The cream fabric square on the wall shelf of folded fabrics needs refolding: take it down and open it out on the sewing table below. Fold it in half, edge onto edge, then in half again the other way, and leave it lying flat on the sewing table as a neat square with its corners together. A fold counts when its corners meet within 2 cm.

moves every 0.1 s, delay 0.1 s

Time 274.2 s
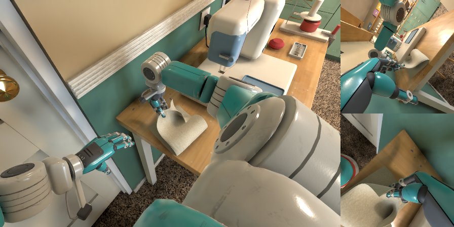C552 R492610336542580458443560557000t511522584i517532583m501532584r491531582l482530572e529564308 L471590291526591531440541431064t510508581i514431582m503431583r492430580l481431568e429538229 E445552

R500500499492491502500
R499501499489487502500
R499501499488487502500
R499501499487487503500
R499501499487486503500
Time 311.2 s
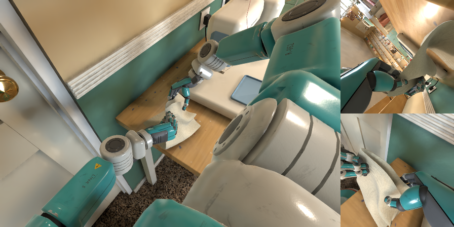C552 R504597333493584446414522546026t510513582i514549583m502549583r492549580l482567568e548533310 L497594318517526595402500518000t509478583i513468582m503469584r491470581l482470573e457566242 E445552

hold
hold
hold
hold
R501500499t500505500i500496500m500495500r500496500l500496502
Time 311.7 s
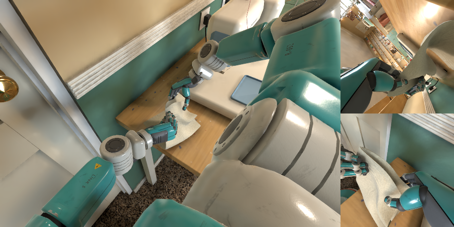C552 R504597333493584446414522546026t510513582i514549583m502549583r492549580l481568568e548533310 L497594318517526595402500518000t509478583i513468582m503469584r491470581l482470573e457566242 E445552

R501501499
R501502499i500496500m500495500r500495500l500495502
R501502499t500504500i500496500m500495500r500496500l500495502
Rt500504500i500496500m500495500r500496500l500495501
Ri500496500m500495500r500496500l500495500
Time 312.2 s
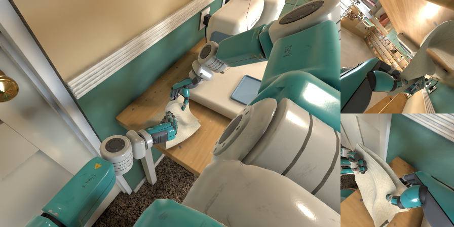C552 R504598334493584447414522546014t510519582i514543583m502542583r492543580l482559572e547534310 L497594318517526595402500518000t509478583i513468582m503469584r491470581l482470573e457566242 E445552

Rt500504500i500496500m500495500r500496500l500496500
Rt500505500i500495500m500495500r500496500l500499499
Rt500505500i500495500m500495500r500496500l500501499
Rt500505500i500495500m500495500r500495500l500502498
Rt500506500i500495500m500494500r500495500
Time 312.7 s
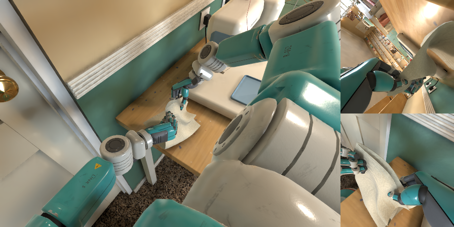C552 R504598334493584447414522546001t510525583i514537583m502535583r492537580l482553574e547534310 L497594318517526595402500518000t509478583i513468582m503469584r491470581l482470573e457566242 E445552

Rt500507499i500494499m500494499r500495500
Rt500509499i500493498r500495500l500497500
Rt500510498m501494498r500495500l500488500
Rt501516495i499492497m502493497r500497500l500480500
Rt502522492i499489495m502492496l500481500
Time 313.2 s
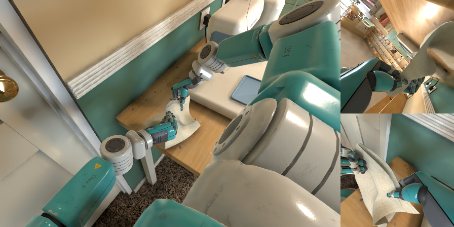C552 R504598334493584447414522546000t510523584i514534583m502532585r491530581l482546572e547534310 L497594318517526595402500518000t509478583i513468582m503469584r491470581l482470573e457566242 E445552

Rt502523491i499488495
hold
hold
hold
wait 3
R503494499507501496500
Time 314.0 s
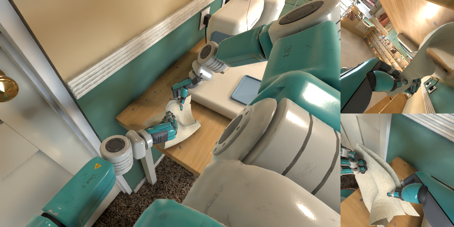C552 R504598334493584447414522546000t510525584i511534583m502532585r492529581l482530572e547534310 L497594318517526595402500518000t509478583i513468582m503469584r491470581l482470573e457566242 E445552

R506488501513502492500
R507485501515503491500
R506485500515503492500
R506486499514504492500
R506485499514506492500
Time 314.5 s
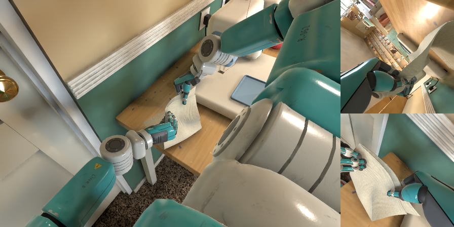C552 R507593335503594467419521554000t511525584i511534583m502532585r492529581l482530572e549523308 L497594318517526595402500518000t510478583i513468582m503469584r491470581l482470573e457566242 E445552

R506485499514506492500t501522492
R505486498513505493500
R503491498508503496500
hold
hold
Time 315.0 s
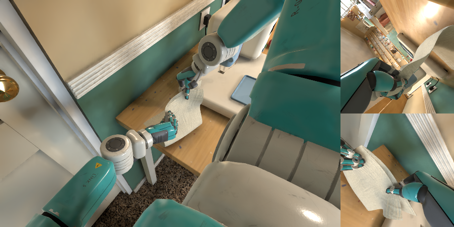C552 R509587335511598485426518564000t516527583i511534583m502531584r492529581l482530572e541507307 L498594318517526595402500518000t510478583i513468583m503468584r491470581l482470573e458566242 E445552

hold
hold
hold
hold
L499499497
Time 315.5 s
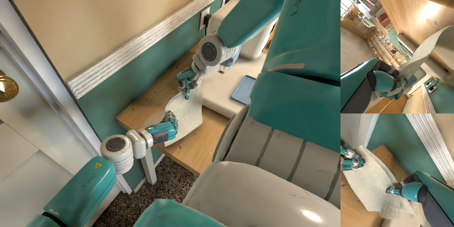C552 R509587335511598485426518564000t516527583i511534583m502531584r492529581l482530572e540507306 L498594318517526595402500518000t510478583i513468583m503468584r491470581l482470573e458566242 E445552

hold
Lt502480493i499510496m500505497r501501500l499499500
Lt501489496i501502499m500498499r500494501l498493501
Lt500503499i500487502m500487500r499485501l498484501
Lt500511499i499482501m500481500r500483499l499480500
Lt500514499i500481500m501484499r501484499l501487499
Lt500509500i499488499m501492499r501492499
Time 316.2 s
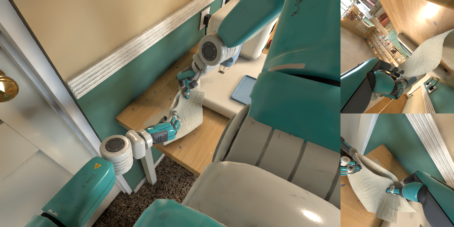C552 R509587335511598485426518564000t516527583i511534583m503529583r492529581l482530572e540507306 L497594318517526595402500518012t510480582i515459585m502457584r490457582l480456574e457566242 E445552

Li499496499r501496499l502496499
hold
Li500501499
hold
hold
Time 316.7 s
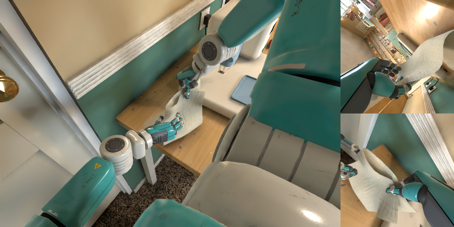C552 R510587335511598485426518564000t516527583i511534583m503529583r492529581l482530572e541507306 L497594318517526595402500518030t510489582i514449583m503449583r492449580l482447572e457566242 E445552

hold
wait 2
L500499496
L498498490
L497497485
L496496483
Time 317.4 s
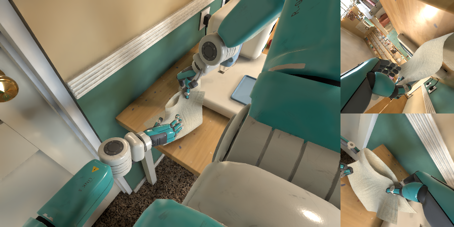C552 R510587335511598485426518564000t516527583i511534583m503529583r492529581l482530572e540507306 L497593316517526595402500518030t510489582i514449583m503449583r492449580l482447572e456566241 E445552

L495496483
L495497483
L492497483500502500500
L486496481500507500500e486501487
L480495480500512500500e485499486
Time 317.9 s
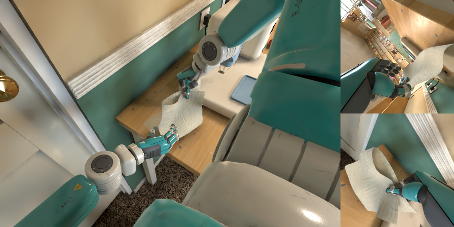C552 R510587336511598485426518564000t516527583i511534583m503529583r492529581l482530572e541507306 L493592308519526595402500520030t510489582i514449583m503449583r492449580l482447572e447566235 E445552

L477495479500513500500e485497488
L477495479500513500500e486495490
L477495479500513500500e488494491
L480496482501511500500e491494493
L489497489501506500500
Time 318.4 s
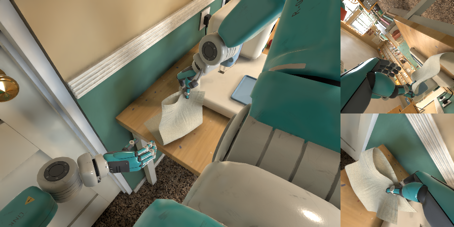C552 R510587336511598485426518564000t516527583i511534583m503529583r492529581l482530572e541507306 L483590298539526588408500540030t510489582i514449583m503449583r492449580l482447572e439564228 E445552

L497499496500502500500
hold
hold
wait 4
L501500499
hold
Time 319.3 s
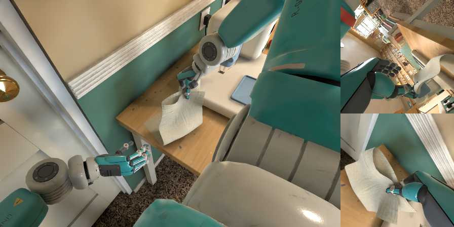C552 R510587336511598485426518564000t516527583i511534583m503529583r492529581l482530572e541507307 L480590296544526586411500545030t510489582i514449583m503449583r492449580l482447572e437563227 E445552

hold
Re504504500 L500499498
Re508506499
Re510508499
Re512510499
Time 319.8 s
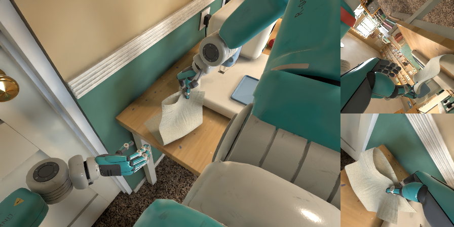C552 R510587336511598485426518564000t516527583i511534583m503529583r492529581l482530572e543508306 L480590296544526586411500545030t510489582i514449583m503449583r492449580l482447572e438563227 E445552

Re514512498
R498500500500500499500e513516500
R490505504497501494500e504522508
R483510509494501490500
R480514511493501489500
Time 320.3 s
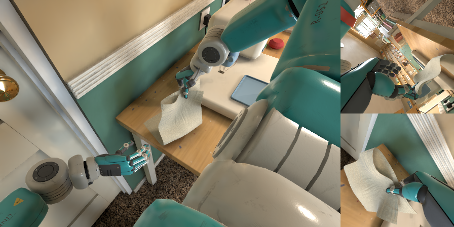C552 R508588337515598483427522564000t516527583i511534583m503529583r492529581l482530572e547514307 L480590296544526586411500545030t510489582i514449583m503449583r492449580l482447572e437563227 E445552

R481514510494501490500
R488515509494502491500
R492516507493503492500
R491518504493502492500
R489518503493500493500
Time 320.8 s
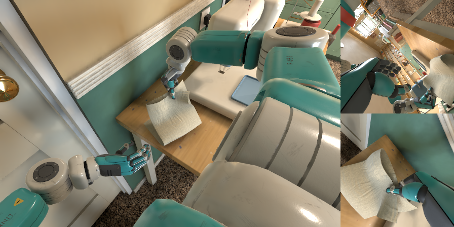C552 R500596343530591471435542563000t516527583i511534583m503529583r492529581l482530572e544545311 L480590296544526586411500545030t510489582i514449583m503449583r492449580l482447572e437563226 E445552

R491517502494500494500
R493516501495500494500
R495516501496500495500
R496517501496500495500
R497517500496500495500
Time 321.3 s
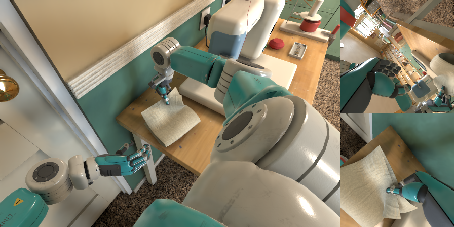C552 R496606345540583461441556558000t516527583i511535583m503529583r492529581l482530572e531557311 L480590296544526586411500545030t510489582i514449583m503449583r492449580l482447572e438563226 E445552

R497515500496500496500
R499508499
hold
R501499498
R501499498500500500500
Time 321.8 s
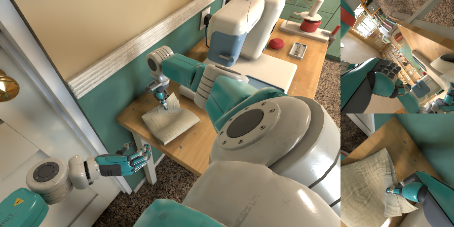C552 R495612345545578457444562554000t516527583i511535583m503529583r492529581l482530572e523560311 L481590296544526586411500545030t510489582i514449583m503449583r492449580l482447572e438563226 E445552

hold
hold
hold
hold
R501498497
hold
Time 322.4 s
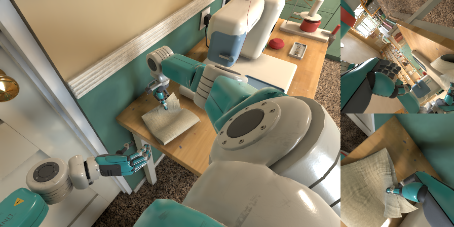C552 R495612345545578456444562554000t516527583i511535583m503529583r492529581l482530572e522560311 L480590296544526586411500545030t510489582i514449583m503449583r492449580l482447572e438563227 E445552

hold
Rm500497498
Rm500503500r500503500l499502500
Rl499503501
Rm500503500l498505501
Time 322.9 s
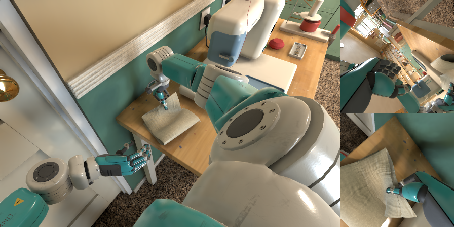C552 R495612345545578456444562554000t516527583i511535583m502530583r492530580l482531572e523560311 L480590296544526586411500545030t510489582i514449583m503449583r492449580l482447572e438563227 E445552

Rm500503500r500503500l498505501
Rr500503500l498505501
Rm500503500l498505501
Rm501503500r501503500l499506501
Rm501503500r501503500l499506500
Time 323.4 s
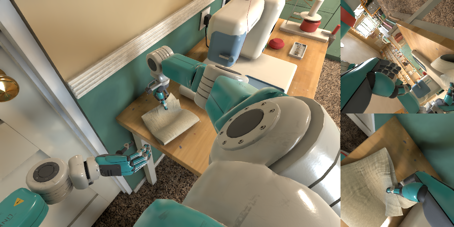C552 R495612345545578456444562554000t516527583i511535583m502534583r492534580l478539574e523560311 L480590296544526586411500545030t510489582i514449583m503449583r492449580l482447572e438563227 E445552

Rm501503500r501503500l499506500
Rm500503500r500503500l500504500
Rm500503500r500503500l501504500
Rm500503500r500503500l501504500
R501497497m500503499r500503500l501504500
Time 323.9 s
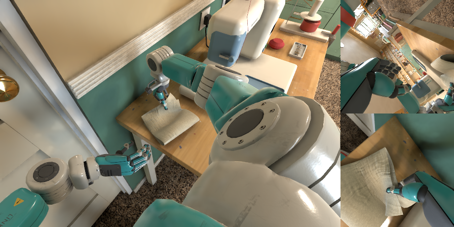C552 R495612345545578456444562554000t516527583i511535583m503539583r493539580l479546575e523560311 L480590296544526586411500545030t510489582i514449583m503449583r492449580l482447572e438563227 E445552

R503490495500497500500m500503499r500504500l501504500
R506482492500494500500m500503500r500504500l501504499
R508479491500493500500m500504500r500504500l501504499
R508478491500493500500m500504500r500505500l501504499
R507479491500493500500m500504500r500505500l502503499
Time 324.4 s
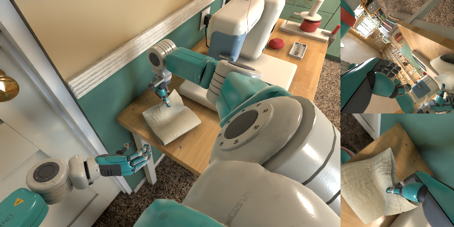C552 R497605343548578460440562550002t516527583i511535583m503544582r493545580l481550574e528558312 L480590296544526586411500545030t510489582i514449583m503449583r492449580l482447572e438563227 E445552

R507483491500493499500m500504501r499505500l502503499
R505496494498494497500r499505500
R503509497497495495500r499505500
R501516499497496495500r500505500
R500516499497497495500r500505500
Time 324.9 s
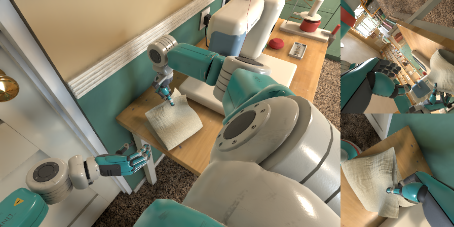C552 R500603341556574464438567541004t516527583i511535583m503549583r492553580l484551574e531556312 L480590296544526586411500545030t510489582i514449583m503449583r492449580l482447572e438563227 E445552

R498515501497499496500r500504500
R496514503498500497500l500503499
R495513504499500498500
R495512503499500498500
R496510502
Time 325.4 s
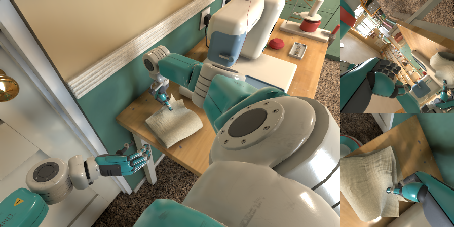C552 R498611343561569461441572537004t516527583i511535583m503549583r492557580l484552574e521560312 L480590296544526586411500545030t510489582i514449583m503449583r492449580l482447572e438563227 E445552

R497508501
R499505500
hold
Rl499503499
R501498497
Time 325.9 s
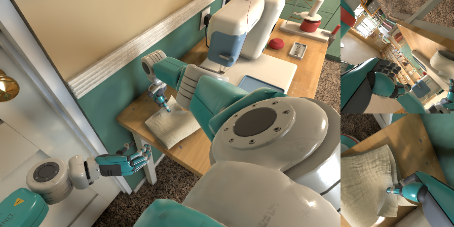C552 R497614345562568461442573537004t516527583i511535583m503549583r492557580l484553573e514560311 L481590296544526586411500545030t510489582i514449583m503449583r492449580l482447572e438563227 E445552

hold
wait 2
R503488495502502503500
R506478492504504506500l500503499
R509473490505505507500
R508473489506506508500
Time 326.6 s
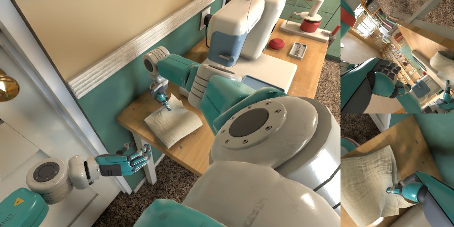C552 R498610343558572461440569540004t516527583i511535583m503549583r492557580l483554573e522560311 L481590296544526586411500545030t510489582i514449583m503449583r492449580l482447572e438563227 E445552

R509472489507506509500
R511472488508506510500
R511475489509505510500
R509479489508504509500l499503499e526452501
R508482489507503509500e513430503
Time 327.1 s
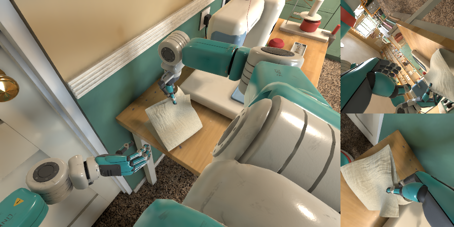C552 R501598339542584466436555554004t516527583i511535583m503549583r492557580l484555573e543548311 L480590296544526586411500545030t510489582i514449583m503449583r492449580l482447572e438563227 E445552

R510481486508502510500e499417498
R516479483511503512500e498425487
R521479482512504513500
R522481481512503513500
R522488479512502513500
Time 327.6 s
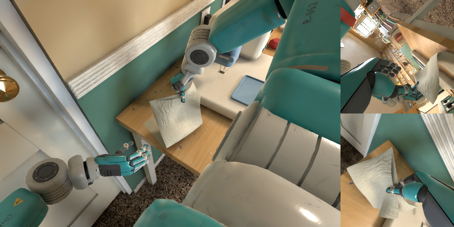C552 R507589333524595479431532565004t516527583i511535583m503549583r492557580l483556573e546511306 L480590296544526586411500545030t510489582i514449583m503449583r492449580l482447572e438563226 E445552

R521496478511501513500l499503499
R520502479511500512500
R520506480512500511500
R518510481511500511500
R516514482510500511500
